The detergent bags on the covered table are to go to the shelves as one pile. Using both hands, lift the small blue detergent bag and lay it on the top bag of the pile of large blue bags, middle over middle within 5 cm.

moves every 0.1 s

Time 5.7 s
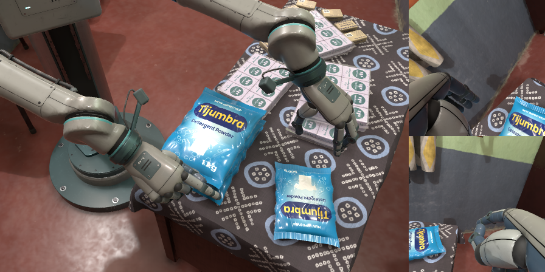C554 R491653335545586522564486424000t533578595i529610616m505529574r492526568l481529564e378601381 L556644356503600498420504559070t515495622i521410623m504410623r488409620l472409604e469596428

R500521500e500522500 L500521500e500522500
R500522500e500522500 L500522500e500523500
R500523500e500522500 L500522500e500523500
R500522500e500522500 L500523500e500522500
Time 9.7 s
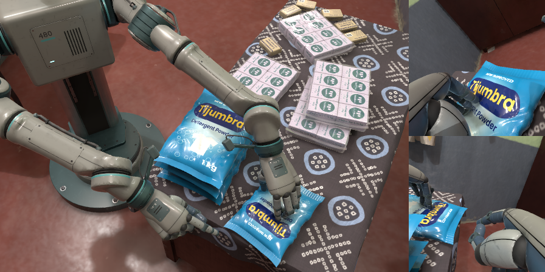C554 R491695335545586522564486424000t533578595i529610616m505529574r492526568l481529564e377644381 L537698348504600495462506592069t511494621i520410623m503409623r488412619l472411604e466632429

L473509490501518503500
L478508492501515502500t504493501i502504501r500502500l500501501
L483507494501511502500t505495500i502503500r500503500
L489502496501507502500t505496500i502502500l500501501
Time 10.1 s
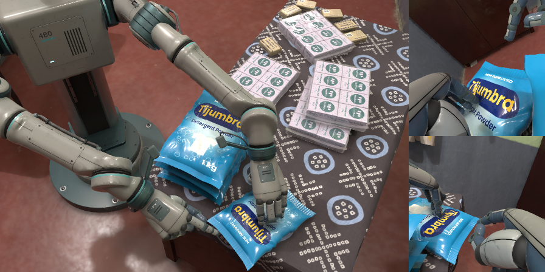C554 R491695335545586522564486424000t533578595i529610616m505529574r492526568l481529564e378644381 L530698345503600495482506598067t510492622i519411623m503410623r488413619l472413605e466632429

L496497498501503502500t505497500
L504490502500496503500l500501500
L512484506500490503500t503498500i501501500
L520482510500486502500t502503500i501498500m500499500r500494500l500495498
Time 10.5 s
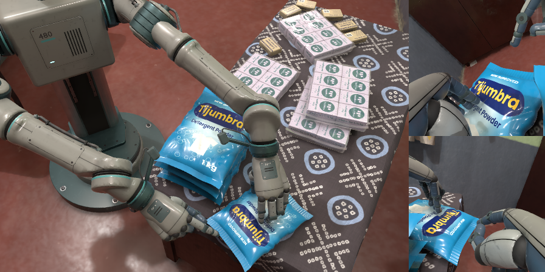C554 R491695335545586522564486424000t533578595i529610616m505529574r492526568l481529564e377644381 L530695346500600495479505598065t514492622i521413623m504411623r488415619l472414605e466630429

L526486514500483502500
L530490515500482503500t500504500i500498500
L531493515500482503500
L530496516500482502500
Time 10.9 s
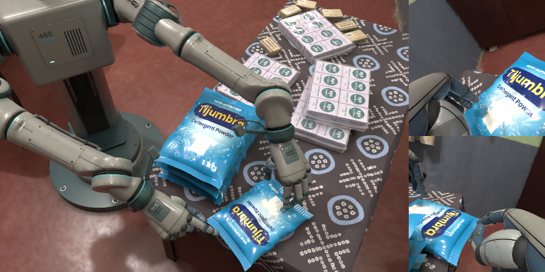C554 R492695335545586522564486424000t533578595i529610616m505529574r492526568l481529564e378644381 L543689353497600494452504588070t515495622i521410623m504410623r488410619l472409603e468631430

R500500499 L530498516500482502500
L529500514500483502500
R501501499500500501500 L525502512500485501500
L519503509500488501500
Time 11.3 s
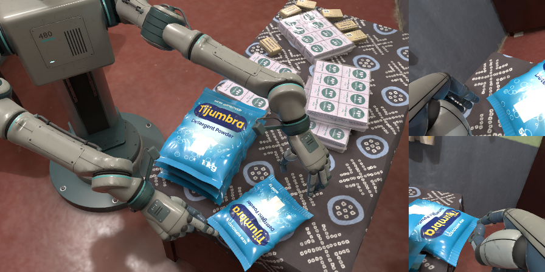C554 R492695334545587522564486424000t533578595i529610616m505529574r492526568l481529564e378644382 L555688359496600493431502573070t515495622i521410623m504410623r488410619l472409603e472635431

L513504507500492501500
R500500500499500500500 L506503504500496500500
L502502501
hold
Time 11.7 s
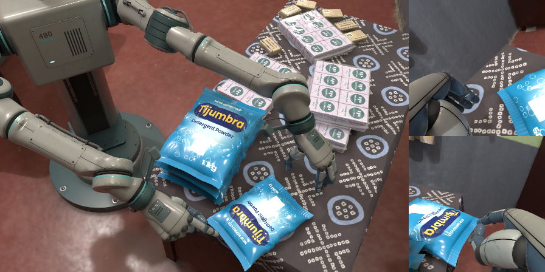C554 R492695334544587521564486424000t533578595i529610616m505529574r492526568l481529564e378644382 L559689361495600493426501567070t515495622i521410623m504410623r488410619l472409603e474636431

hold
hold
R497504500501500500500 L500502495499505499500t500512500i500488497m500487500r500488500l499491496
R495509501 L499506492498509498500t500514500i500487497m500486500r500486500l499490495e509502505
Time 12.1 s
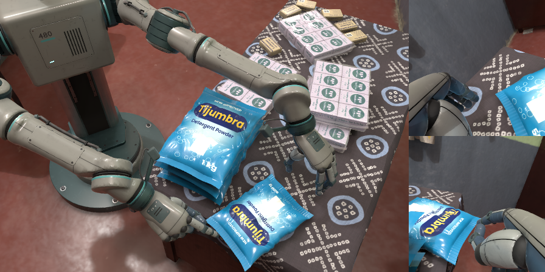C554 R491696334545587522564487424000t533578595i529610616m505529574r492526568l481529564e378644382 L559690360496600492429503571082t515501622i521404621m504404623r488403620l472405602e474637432

R497514501 L499513494498506499500
R500517501 L498517497499502500500
R501521501 L499521499
R501520501 L499521499
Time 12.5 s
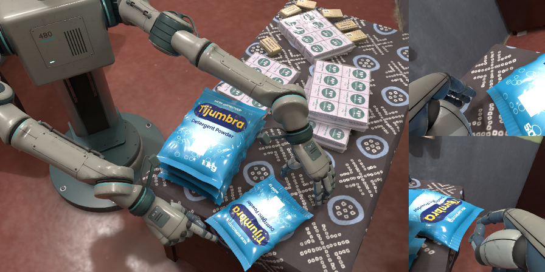C554 R491703335545587522564487424000t533578595i529610616m505529574r492526568l481529564e378647381 L558697358496600491432504573093t515509622i521398619m504396623r488396619l471399598e476639432

R501518500 L500518500
R500513500 L499513500
R500510500 L500510500
R500507500 L500507500
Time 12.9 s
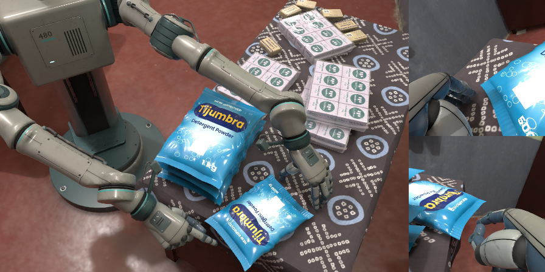C554 R491710335545587522564487424000t533578595i529610616m505529574r492526568l481529564e379651381 L558702358497600491432504573093t515509622i521398619m504396623r488396619l471399598e476642432

hold
L500507500
hold
hold
hold
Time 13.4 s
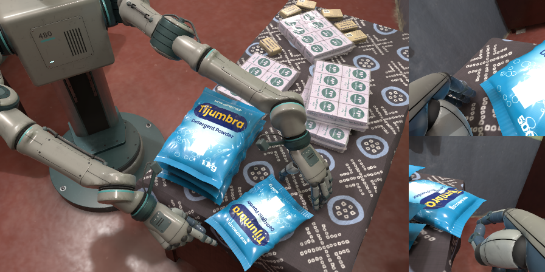C554 R491710335545587522564487424000t533578595i529610616m505529574r492526568l481529564e379651381 L558703358496600492432503573093t514509622i521398619m504396623r488396619l471399598e477643432

hold
R501501499
R501502499 Lt502501501
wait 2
Lt502500500
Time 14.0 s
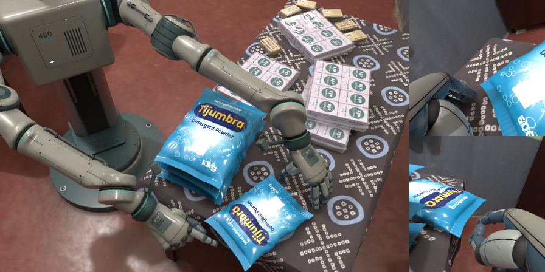C554 R491710335545587522564487424000t533578595i529610616m505529574r492526568l481529564e379651382 L558702358496600492432503573093t515509623i521398619m504396623r488396619l471399598e477643432

hold
R502501500 L500505499t501489500i500511503m500511500r500513500l501507504
R503501501 L498501498t501489500
R506501504 L496500496t501488500i500511503m500511500r500511500
R509500506 L493500493t501489500m500509500l500506503
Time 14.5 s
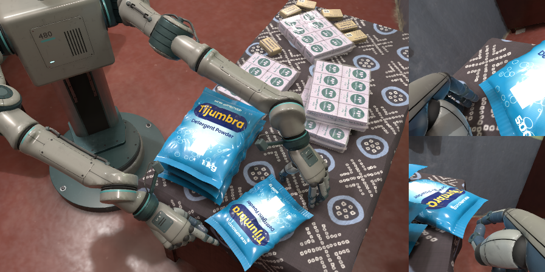C554 R492711335545587522564487424000t533578595i529610616m505529574r492526568l481529564e380652382 L557702358496600492432503573082t514503622i521407622m504406623r488407620l472405602e476642432

R511500507 L490500492t502489500i500505501m500504500r500505500l500507503
R512500508 L488501491t502495500i500504500m500504499l500503501
R513501509 L488501491t503496500l500503501
R513500509 L488501491m500502500
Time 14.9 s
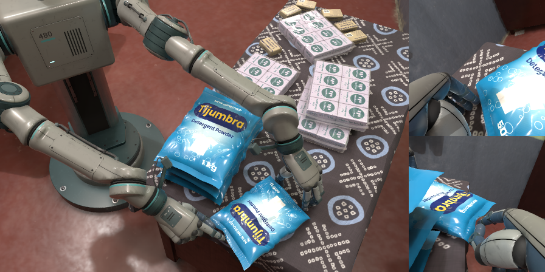C554 R497711339545587522563487424000t533578595i527610616m505529574r492526568l481529564e384652385 L553702355496600491432504573066t511494621i520413623m504413623r488413619l472411604e472641430

R511500508i502500500 L490501492t504500500i501502500r500503500l500504501
R510499508 L489501492t505492500i500507500m500504500r500507500l500507502
R509499508i503500500 L490501492t506483499i500512500m500506499r500507500
R508498507 L490501493t507482499i501513500m500506499r500505500
